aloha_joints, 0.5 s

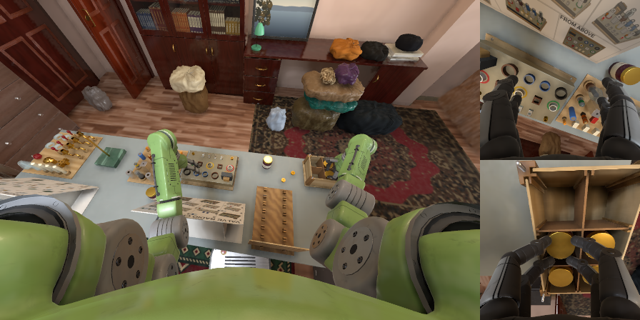R joints 35 16 42 28 32 -104 4, 500 -489 95, 0 0 -100, 99 -11 0, 29, tips 19 -20 146, 18 25 147, -18 18 146, -18 -17 146. L joints 13 -12 42 82 120 148 36, 451 283 167, 0 0 -100, -32 95 0, 126, tips 18 74 147, 18 -74 147, -18 -74 147, -18 74 147. Torso joints 834. Base. Camera 101 0 870, 52 1 -85, 2 -100 0
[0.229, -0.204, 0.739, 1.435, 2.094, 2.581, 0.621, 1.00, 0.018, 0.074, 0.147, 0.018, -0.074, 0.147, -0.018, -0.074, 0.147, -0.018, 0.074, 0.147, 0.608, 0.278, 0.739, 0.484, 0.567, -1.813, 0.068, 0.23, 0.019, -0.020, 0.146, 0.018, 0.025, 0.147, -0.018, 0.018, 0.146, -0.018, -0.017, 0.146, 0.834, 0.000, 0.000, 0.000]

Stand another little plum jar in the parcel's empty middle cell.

[0.229, -0.204, 0.739, 1.435, 2.094, 2.582, 0.621, 1.00, 0.018, 0.074, 0.147, 0.018, -0.074, 0.147, -0.018, -0.074, 0.147, -0.018, 0.074, 0.147, 0.608, 0.273, 0.740, 0.487, 0.565, -1.809, 0.066, 0.28, 0.018, -0.025, 0.146, 0.018, 0.026, 0.147, -0.018, 0.025, 0.147, -0.018, -0.025, 0.147, 0.834, 0.000, 0.000, 0.000]
